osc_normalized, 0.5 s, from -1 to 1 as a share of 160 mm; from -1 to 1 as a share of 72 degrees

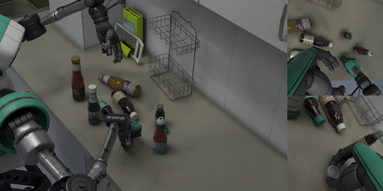R 440 -236 19, 1 -1 -100, 84 54 0, 22, tips 15 28 124, 24 65 125, 6 65 125, -10 40 61, -21 40 55. L 491 -82 313, -44 -78 -44, -57 -13 81, 44, tips 15 -17 124, 24 -76 125, 6 -76 125, -10 -40 67, -21 -39 60. Camera -303 -1362 1287, 47 64 -61, 81 -58 1

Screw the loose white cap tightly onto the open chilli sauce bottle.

[0.002, 0.004, 0.580, 0.031, 0.005, -0.011, 0.85, 0.000, 0.000, 0.000, 0.000, 0.000, 0.000, 0.000, 0.000, 0.000, 0.001, 0.006, -0.024, -0.003, -0.001, -0.009, -0.071, -0.090, -0.051, -0.109, 0.096, 0.072, 0.08, 0.000, 0.000, 0.000, 0.000, 0.000, 0.000, 0.000, 0.000, 0.000, 0.000, 0.000, 0.000, 0.000, 0.000, 0.000]
